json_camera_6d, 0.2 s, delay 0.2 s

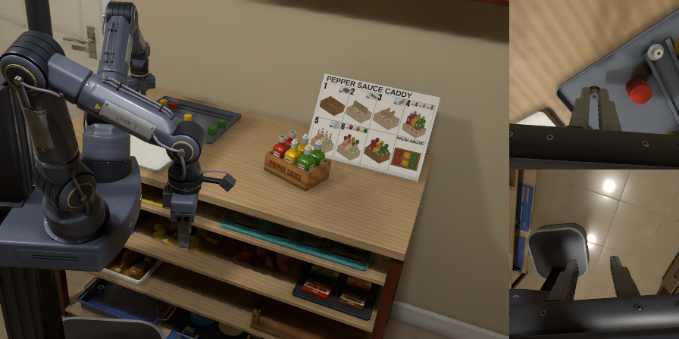R -149 140 1168, -7 86 50, -1 50 -86, 40. L -450 -255 2164, -7 86 51, 87 -19 45, 10. Base. Camera 962, 7 -86 -50
{"right": {"position": [-0.149, 0.140, 1.168], "rotation": [0.997, 0.068, 0.031, -0.008, 0.504, -0.863], "gripper": 0.040}, "left": {"position": [-0.450, -0.255, 2.164], "rotation": [-0.485, -0.475, 0.734, 0.871, -0.192, 0.451], "gripper": 0.010}, "base": [0.000, 0.000, 0.000]}

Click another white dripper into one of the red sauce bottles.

{"right": {"position": [-0.148, 0.140, 1.168], "rotation": [0.997, 0.069, 0.031, -0.008, 0.506, -0.863], "gripper": 0.040}, "left": {"position": [-0.345, -0.264, 2.115], "rotation": [-0.288, -0.505, 0.814, 0.955, -0.087, 0.284], "gripper": 0.000}, "base": [0.000, 0.000, 0.000]}
